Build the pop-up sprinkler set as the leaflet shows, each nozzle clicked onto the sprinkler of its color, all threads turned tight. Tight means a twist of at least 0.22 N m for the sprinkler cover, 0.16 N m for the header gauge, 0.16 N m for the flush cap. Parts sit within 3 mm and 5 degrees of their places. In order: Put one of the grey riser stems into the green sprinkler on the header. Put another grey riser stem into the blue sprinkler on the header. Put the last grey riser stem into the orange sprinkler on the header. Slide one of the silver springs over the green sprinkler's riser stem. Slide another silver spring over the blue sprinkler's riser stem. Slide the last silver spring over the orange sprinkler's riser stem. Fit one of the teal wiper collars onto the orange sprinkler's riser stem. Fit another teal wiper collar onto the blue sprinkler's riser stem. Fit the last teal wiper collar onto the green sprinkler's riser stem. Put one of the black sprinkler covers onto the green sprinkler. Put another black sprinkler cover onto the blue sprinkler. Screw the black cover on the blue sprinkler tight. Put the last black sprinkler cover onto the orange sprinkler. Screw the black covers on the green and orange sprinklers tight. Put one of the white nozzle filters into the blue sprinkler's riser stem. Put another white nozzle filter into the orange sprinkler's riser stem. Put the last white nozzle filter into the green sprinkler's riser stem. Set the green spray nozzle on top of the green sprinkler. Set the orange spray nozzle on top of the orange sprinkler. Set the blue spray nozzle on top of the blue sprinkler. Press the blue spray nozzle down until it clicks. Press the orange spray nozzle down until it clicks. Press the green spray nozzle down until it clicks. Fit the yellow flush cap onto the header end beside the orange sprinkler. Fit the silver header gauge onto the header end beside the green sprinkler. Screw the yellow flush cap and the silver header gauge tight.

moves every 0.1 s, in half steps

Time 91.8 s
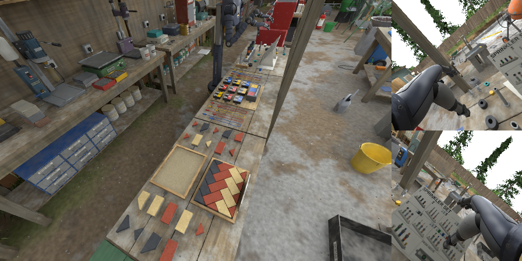C547 R688656786548587492586451486096t515488623i521606624m504606625r487607622l472604602e595688800 L729661878542587476424548544091t515507624i523403626m506399625r490460567l479461561e645687934

R494460455502500514500e549472415 L487540485509520513500t500487500i501511500m500512500
R489456436503500517500 L486552483512522517500t500488500i500511500m500512500
R486454424504500520500 L486558483513524519500t500487500i500511500m500512500
R484452414503500523500 L485558484514526517500t500487500i500511500m500512500
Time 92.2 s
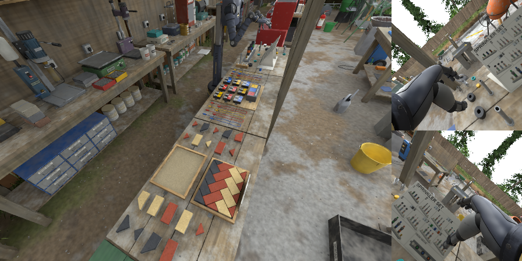C547 R686647774537593494591462485096t515488623i521606624m504606625r487607622l472604602e607680781 L725672875527594478428535560059t515491624i524418626m506415625r490460566l479461560e648685940

R481452410503500523500e524428388 L485558484515526516500t500489500i500505500m501512500
R478454409503500523500e486414375 L486560483515524516500t500497500i500505500m501505500
R474456407505500524500e465404379 L484560482517524516500t500498500m500504500
R468454411505500522500e452400393 L483558484518524515500t500501500i500501500m500501500
